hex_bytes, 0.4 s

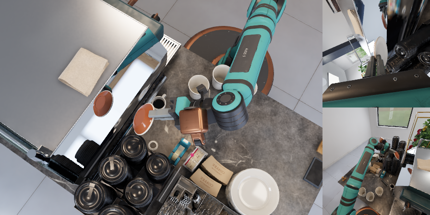R -18 908 255, -89 45 7, 43 88 -19, 5. Camera 1360, 0 96 29, 100 0 0

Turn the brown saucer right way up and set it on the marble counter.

93AB5678C4688738E7FFE
